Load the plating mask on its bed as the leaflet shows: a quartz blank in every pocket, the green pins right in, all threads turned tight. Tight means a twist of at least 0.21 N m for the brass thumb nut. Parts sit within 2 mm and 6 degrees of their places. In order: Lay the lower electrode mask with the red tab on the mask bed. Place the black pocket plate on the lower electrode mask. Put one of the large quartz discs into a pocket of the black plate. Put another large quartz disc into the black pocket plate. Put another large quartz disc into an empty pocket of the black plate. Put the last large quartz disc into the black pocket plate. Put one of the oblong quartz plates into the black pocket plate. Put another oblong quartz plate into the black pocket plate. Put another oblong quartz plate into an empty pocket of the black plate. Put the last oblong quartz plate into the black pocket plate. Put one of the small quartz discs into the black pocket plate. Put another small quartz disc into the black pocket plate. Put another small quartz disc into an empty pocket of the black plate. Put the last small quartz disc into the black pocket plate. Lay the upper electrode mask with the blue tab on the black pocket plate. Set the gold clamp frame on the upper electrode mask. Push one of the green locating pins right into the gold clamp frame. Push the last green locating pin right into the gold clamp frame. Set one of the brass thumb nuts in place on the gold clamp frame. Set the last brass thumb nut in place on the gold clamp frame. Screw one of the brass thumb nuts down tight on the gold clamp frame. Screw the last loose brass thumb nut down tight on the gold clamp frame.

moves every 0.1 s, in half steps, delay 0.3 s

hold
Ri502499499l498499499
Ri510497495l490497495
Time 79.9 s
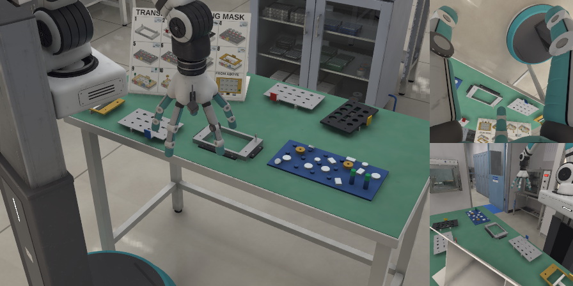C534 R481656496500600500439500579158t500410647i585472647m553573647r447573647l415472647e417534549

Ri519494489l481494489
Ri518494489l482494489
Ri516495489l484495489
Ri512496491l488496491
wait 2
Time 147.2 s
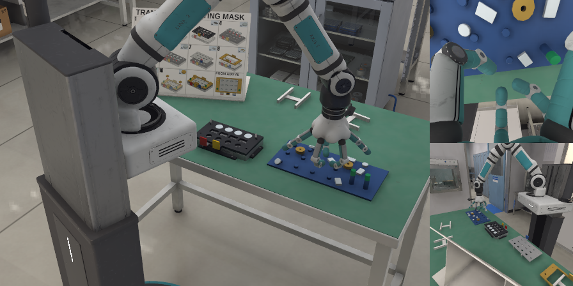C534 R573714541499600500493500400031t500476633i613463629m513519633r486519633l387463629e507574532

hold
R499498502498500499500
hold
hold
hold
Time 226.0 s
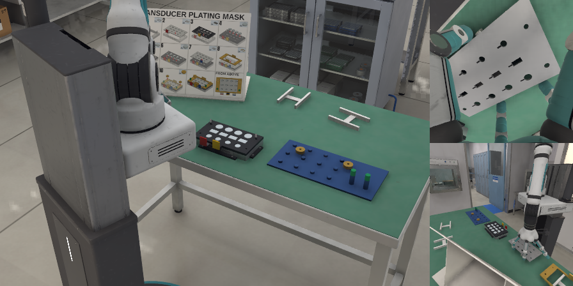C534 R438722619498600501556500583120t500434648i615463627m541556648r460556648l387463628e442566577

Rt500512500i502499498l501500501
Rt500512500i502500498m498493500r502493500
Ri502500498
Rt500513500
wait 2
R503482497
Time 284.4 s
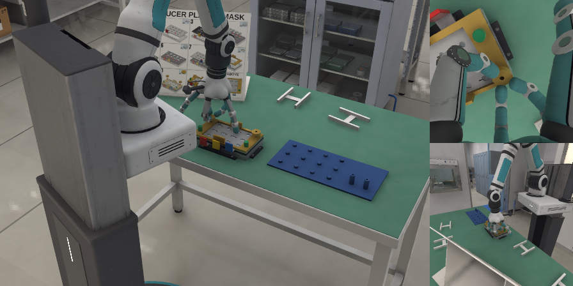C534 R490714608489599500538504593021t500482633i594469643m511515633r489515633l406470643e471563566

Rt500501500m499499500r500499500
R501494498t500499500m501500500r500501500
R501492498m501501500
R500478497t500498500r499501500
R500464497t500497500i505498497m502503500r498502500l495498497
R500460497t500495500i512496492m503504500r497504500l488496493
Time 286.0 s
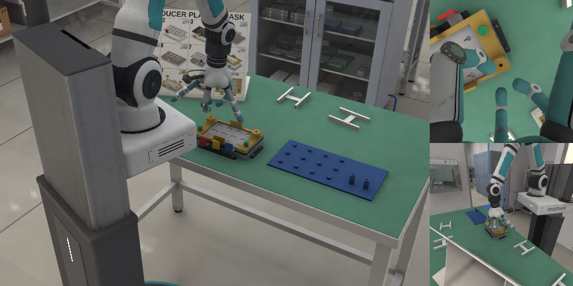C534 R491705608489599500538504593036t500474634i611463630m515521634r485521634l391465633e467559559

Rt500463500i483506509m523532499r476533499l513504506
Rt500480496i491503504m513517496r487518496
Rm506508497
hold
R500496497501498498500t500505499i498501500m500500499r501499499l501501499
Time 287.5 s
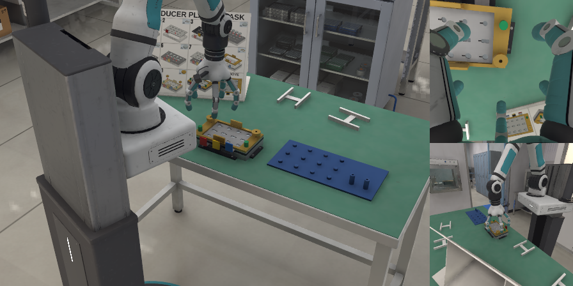C534 R490701608493600495476503597123t500429647i565479647m540555647r460555647l435479647e464557558

R498498499503446500500t500508500i489504500m493491500r507491500l511504500
R498498496504444498500t500508500i489504500m493491500r507491500l511504500
R498498496503444497500t500508500i489503500m493491500r507491500l511504500
R500498497501444498500t500508500i489503500m493491500r507490500l511503500
R500500497503444500500t500509500i489504500m493490500r507490500l511503500
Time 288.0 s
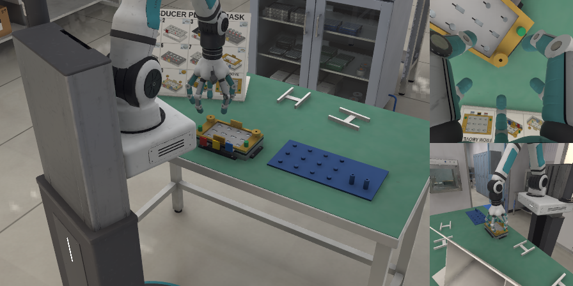C534 R490701608497600494430502571093t500441647i549484647m530542647r470542647l450484647e463557557

R500500497503446500500t500510500i489504500m493490500r507490500l511504500
R498500496503446500500t500511500i489504500m493490500r507490500l511504500
R500502497503444500500t500511499i489504499m493490499r507490499l512504499
R500502497502444501500t500511499i494502499m496495499r504495499l506502499
R500502497502444501500t500511500i494502500m496495500r504495500l506502500
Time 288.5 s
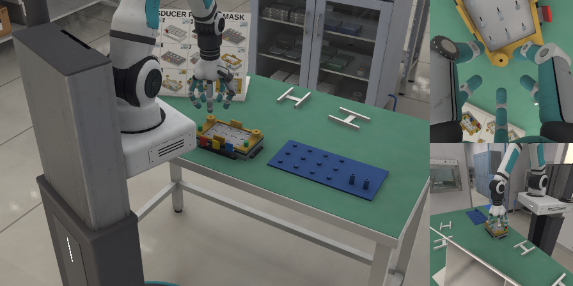C534 R490701608501600496403502526060t500455647i533489647m520528647r480528647l466489647e462556557

R500502497503444500500t500511500i495501500m498497500l505501500
R500504497503444500500t500508500i498500500m500499500r501499500l502500500
R498506496502444501500t500508497i487504494m492489494r508489494l513504494
R498508496502444501500t500501500i499500500m499499500r501499500l501501500
R500510497502444501500t500502501i501500501l499500501
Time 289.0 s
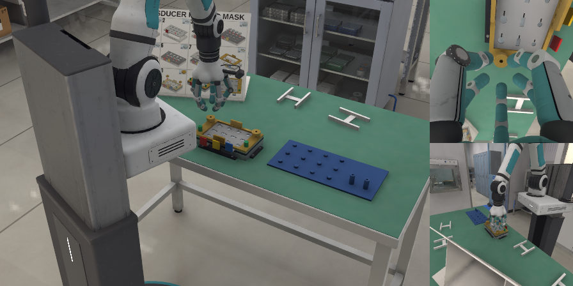C534 R490702608502600498404501473037t500472646i524492647m515521647r485521647l476492647e462556557

R500512497502446501500t500506498i493502497m496494497r504494497l507502497
R501520498502454501500t500500501i502499501m502502501r498502501l498499501
R501524498502464501500t500501500i499500500m500499500r500499500l501500500
R500516497500478503500t500498501i506498502m504505502r496505502l494498502
Ri504499501m502503501r498503501
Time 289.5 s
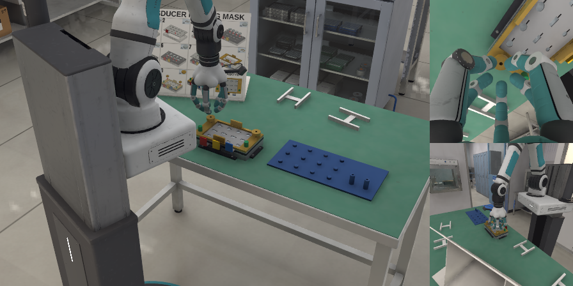C534 R490706608501600500429500430023t500478645i517494644m511514644r490515644l483494644e464558559

Rl497499501
Rt500500501
R500500497
R500516497
R500528497
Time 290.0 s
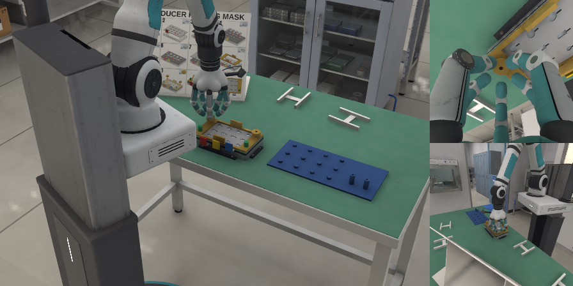C534 R490708608500600500436500423032t500476646i523492646m514519646r486519646l477492646e465559561

R500522497
hold
R500498497501500498500
hold
hold
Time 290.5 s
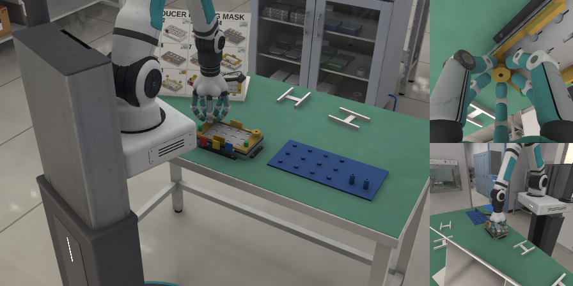C534 R490713608500600500436499423032t500476647i523492646m514519646r486519646l477492647e467561564

R500498497500502500500t500503499i499500500m499499500r501499500l501501500
R500498497500504500500t500506499i496501500m497497500r503496500l505502500
R500498497500506500500t500505500
R500498497500512500500t500500501i496502500m497496500r503496500l505501500
R500498497500548500500t500499500i496502500m498496500r500499500l501500500
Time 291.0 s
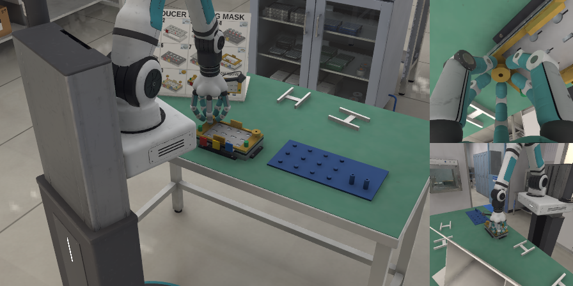C534 R490713608500600500435500424028t500479646i522493646m513518646r487518646l478493647e467561564

R500500497500584500500i496502500m501500500
R500500497502602501500t500503499i499500500m499499499r501498499l503501499
R501498498502606501500t500507497i494502496m495495496r504493496l509502496
R501498498500606500500t500510495i489504493m492490494r508488493l514504493
R500498497500604500500t500511494i486505491m490487491r510484490l517505490
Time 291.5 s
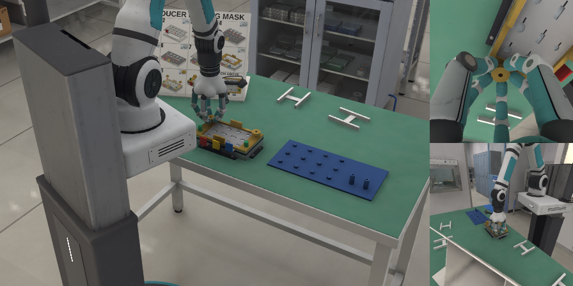C534 R490713608500600500405500469025t500479647i518494647m512516647r488517647l480494647e467561564

R500498497500604500500t500510495m491487492l516504491
R501498498500606500500r508485491
R501496498500606500500i487506493
R501496498500606500500r507484491
R501498498500606500500
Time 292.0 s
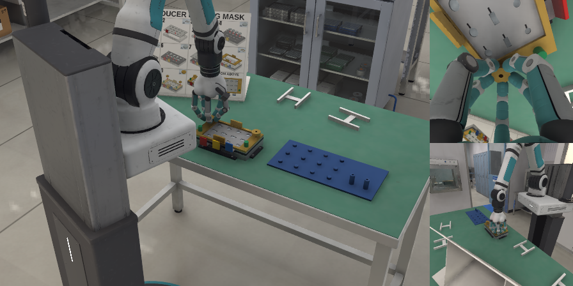C534 R490713608500600500422500563022t500481646i517494646m511514646r491517646l482495646e467561564

R500498497500606500500
R501498496500604500500
R501498496500604500500
R501498496500606500500
R501498496500606500500
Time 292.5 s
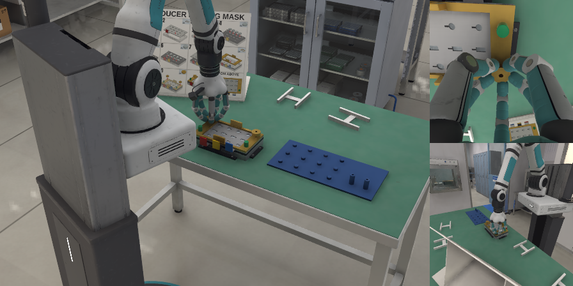C534 R490713608500600500511500599022t500481646i517494646m511514646r491517646l482495646e467561564

R501498496500606500500
R501498496500606500500i487507492r506484491
R501498496500606500500
R501498496500606500500
R499498494500606500500
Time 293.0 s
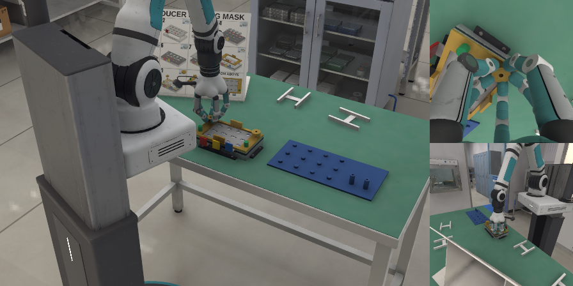C534 R490713608500600500589500545021t500481646i517493646m511514646r491516646l482495646e467561564

R499498494500604500500
R499498494500604500500
R499498494500606500500
R498498496500606500500i488508493r506484492
R498498496500606500500
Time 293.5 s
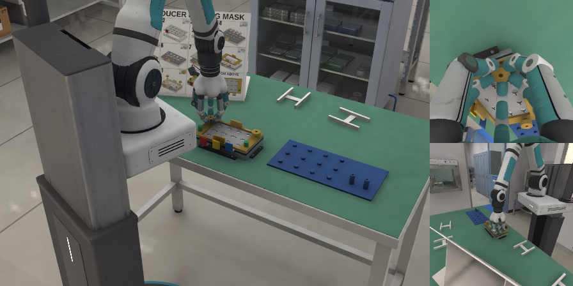C534 R490713608500600500586500450021t500481646i517494646m511514646r490516646l482494646e467561564

R498498496500606500500
R498498496500606500500
R500498497500604500500
R500498497500578500500
R500498497500536500500
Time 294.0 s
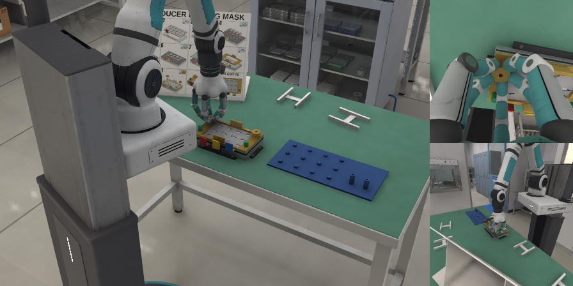C534 R490713608500600500504500400021t500481646i517494646m511514646r490516647l482494646e467561564

hold
hold
R500498497501496498500t500508496i492505495m494492495r504488494l511503494
Rt500502499i497502499m498497499r501497499l503501499
R500498497500496500500t500499500i501500500m501500500r500501500l499500500
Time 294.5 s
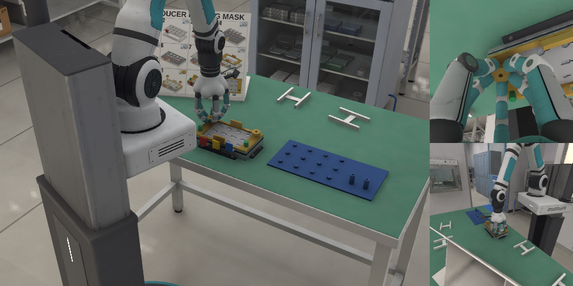C534 R490713608500600500469500405021t500481646i517494646m511514646r490516647l482494646e467561564

R498498499500488500500m501500500
R498498499500452500500t500499500i501500500m501501500r500501500
R500498497500414500500l499500500
R500498497500398500500t500498499i502499499m502502499r498502499l497499499
R500500497500394500500i503498499
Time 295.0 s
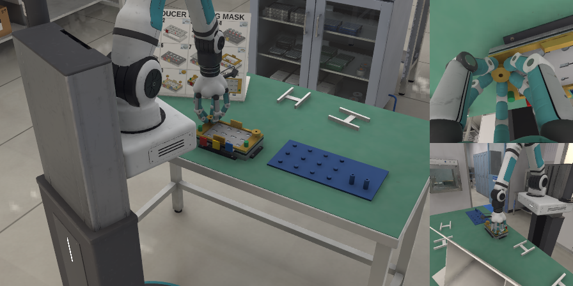C534 R490713608500600500487500401026t500479647i519494647m512516647r489517647l480494647e467561564

R500498497500394500500
R500498497500394500500r499501500l499500500
R500498497500394500500i501500501
R500498497500394500500t500499501m500501501r499500501l500500501
R500498497500394500500
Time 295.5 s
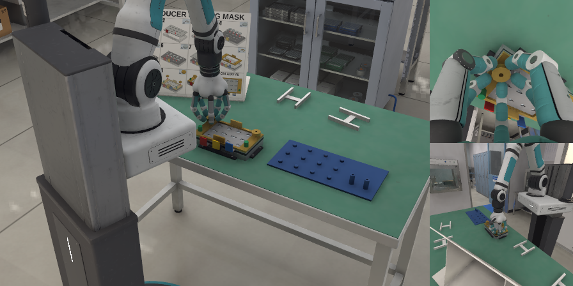C534 R490713608501600500575499434030t500477646i522492646m514518646r487519646l478493646e467561564

R500498497500394500500r499500500
R500498497500394500500
R500498497500396500500
R500498497500396500500
R501498498500394500500
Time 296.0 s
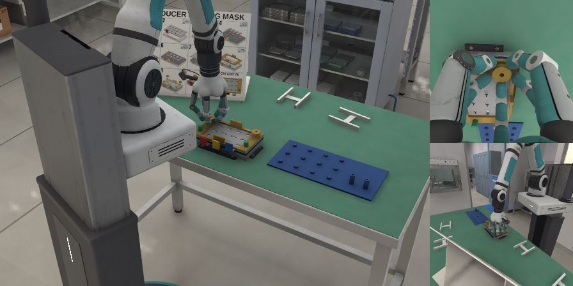C534 R490713608501600500596499528032t500476647i523492647m514519647r486519647l477493647e467561564

R501498498500394500500
R500500497500394500500
R498500499500394500500
R498498499500394500500
R500498497500394500500
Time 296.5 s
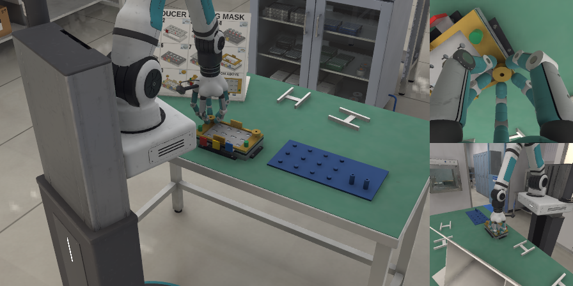C534 R490713608500600500528500596032t500476647i523492647m514519647r486519646l477493647e467561564

R500498497500394500500
R500498497500394500500
R500498497500394500500
R500498497501396498500
R500498497501396498500
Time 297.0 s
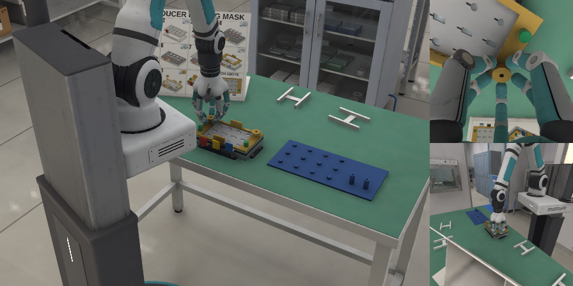C534 R490713608500600500434500575032t500476647i523492647m514519647r486519646l477493647e467561564

R500498497500394500500
R500498497500394500500
R500498497500394500500
R500498497500394500500
R500498497501394498500
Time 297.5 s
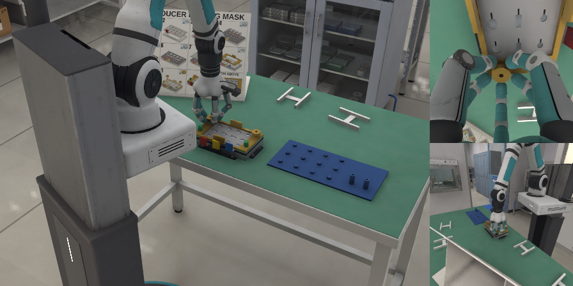C534 R490713608500600500401500486032t500476647i523492647m514519647r486519646l477493647e467561564

R500498497501422498500
R500498497500466500500
hold
hold
Rt500503500i498501500m499498500r501499500l503501500
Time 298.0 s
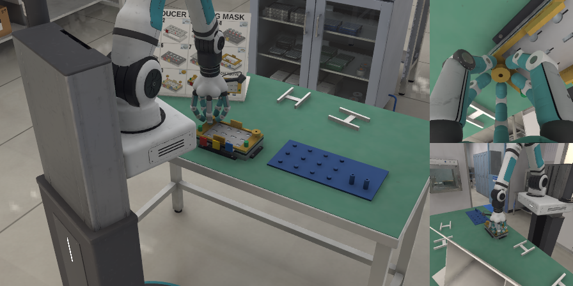C534 R490713608500600500437500422032t500476647i523492647m514519647r486519646l477493647e467561564

R498498499500504500500t500506500i495502500m497496500r503496500l505502500
R498498499500506500500m497496500l505502500
R500498497500514500500t500506500i495502500m497496500r503496500l506502500
R500500497500548500500t500501499i499500500m500499499r503496500l501500499
R500500497500584500500t500504498i496501498m497496497r502497498l506501497
R500500497500602500500t500508496i490503495m493491494r505492495l512503494
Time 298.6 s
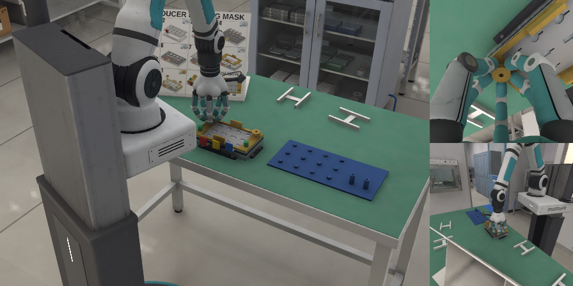C534 R490713608500600500435500424025t500480647i519494647m512517647r488517647l480494648e467561564

R501500496500606500500t500512494i485506491m489487491r508488491l516505491
R500498497500606500500r508487492l516505491
R498498496500606500500
R500498497501606498500i486504492m489487492
R500498497500606500500r509488492
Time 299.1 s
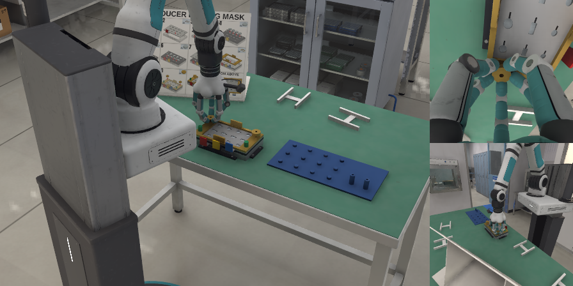C534 R490713608500600500400500497022t500482647i517495646m512516646r489516646l482494647e467561564

R500498497500606500500
R500498497500606500500
R500498497500606500500
R500498497500606500500
R500498497500606500500
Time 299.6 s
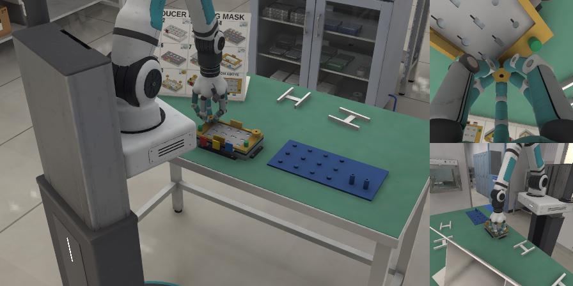C534 R490713608500600500443500582022t500482647i517495646m512515647r489516646l482494647e467561564

R500498497502606501500
R500498497500606500500
R501498498500606500500
R501498498500606500500
R500498497500606500500m488488491l515506491
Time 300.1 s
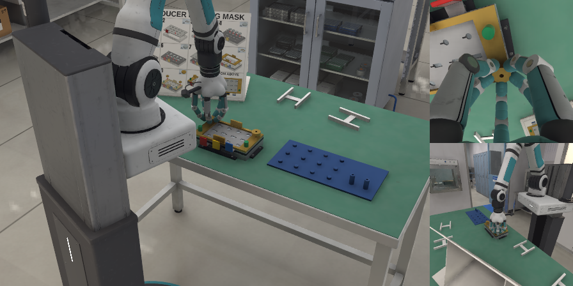C534 R490713608500600500539500592022t500482647i517495646m512515647r489516646l482494647e467561564

R500498497500606500500
R501498496500606500500
R501498496500606500500
R501498496500606500500
R501498496500606500500
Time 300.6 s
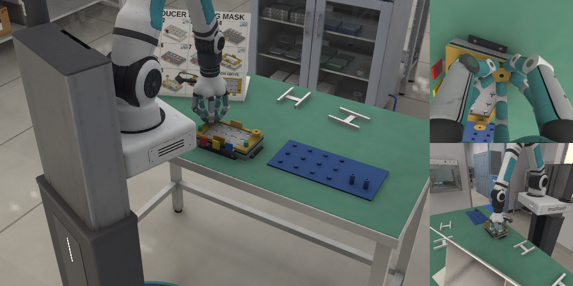C534 R490713608500600500599500517022t500482647i518495646m512515647r489515646l482494647e467561564

R501498496500606500500
R501498496500606500500
R501498496500606500500
R501498496500606500500
R500498497500606500500
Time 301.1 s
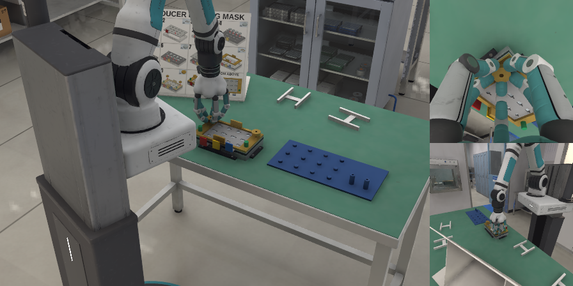C534 R490713608500600500567500426022t500482647i517494646m512515647r489515646l482494647e467561564

R500498497500604500500m488489491r508487492l515507491
R501498496500578500500
R500498497500536500500
hold
hold
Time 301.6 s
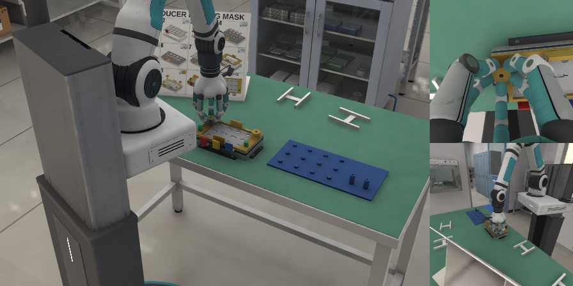C534 R490713608500600500477500403022t500482647i517495646m511515646r489515646l482494647e467561564

R498498496500496500500t500508496i490502495m492492494r507491494l511505494
R498498496500494500500t500502499i497501499m498498499r502497499l503502499
R500498497500494500500t500499500i501500500m500501500r500501500l499500500
R500498497500488500500r500501500
R500500497500454500500t500499500m500501500r500501500
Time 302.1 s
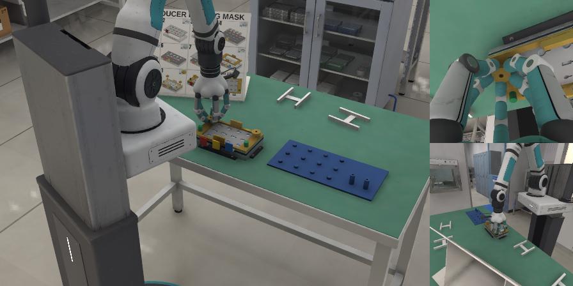C534 R490713608500600500470500405022t500482647i518495646m511516646r488515646l482494647e467561564

R500500497500416500500i500499500m501500500r500501500l499500500
R500498497501398498500t500497499i503498499m502502499r498503499l497500499
R500498497501394498500t500496499r498503499
R500498497500394500500m501502500
R500498497500394500500r500501500
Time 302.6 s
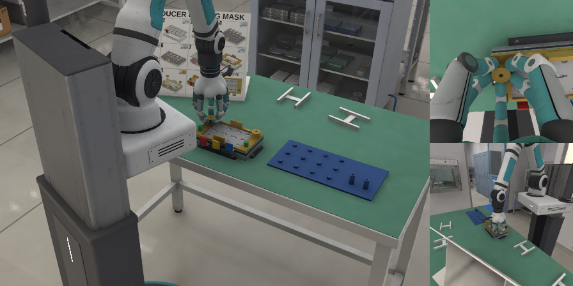C534 R490714608500600500515500401026t500479647i520494647m512517647r487517647l480493647e467561565

R500498497500394500500i501499501m501501501r500500501
R500498497500394500500
R500498497500394500500t500501500
R500498497500394500500
R500498497500394500500
